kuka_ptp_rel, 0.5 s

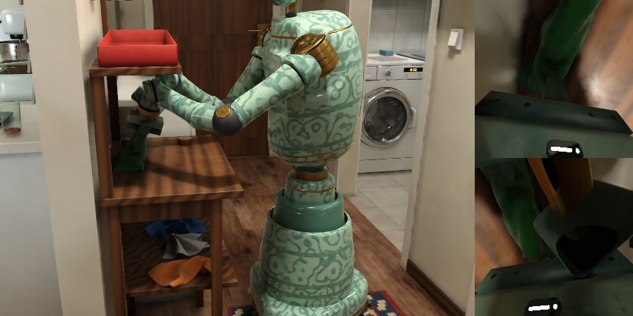R joints 42 -6 -22 96 137 108 77, 628 -87 897, 66 2 -75, 75 0 66, 0. L joints 64 9 -55 77 73 -100 -9, 608 18 839, 30 -21 -93, -95 -4 -30, 0. Torso joints 270. Base. Camera 572 1622 1324, -17 -93 -31, -98 18 0

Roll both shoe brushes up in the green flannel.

R: PTP_REL {A1 -3.39, A2 3.44, A3 -4.04, A4 8.70, A5 -4.93, A6 14.57, A7 -4.54}
L: PTP_REL {A1 -1.77, A2 0.28, A3 3.92, A4 -1.63, A5 4.61, A6 5.66, A7 -6.50}
